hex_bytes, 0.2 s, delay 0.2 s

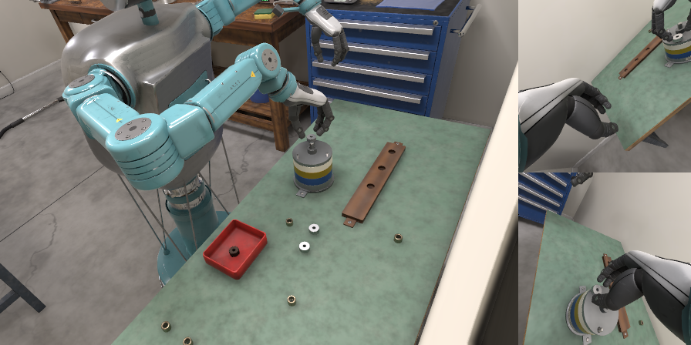R 51 486 691, -1 100 -1, 96 1 26, 25, tips 14 27 125, 24 66 125, 7 67 125. L 132 436 955, 0 100 0, -80 0 61, 30, tips 15 -24 125, 23 -70 126, 6 -69 125. Base. Camera 606, -9 65 75, 99 14 0

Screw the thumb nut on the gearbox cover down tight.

7FB8067FF7FE7F637ABB0800800800800800800800800800800800800800800800AF0800800800800800800800800800800800800
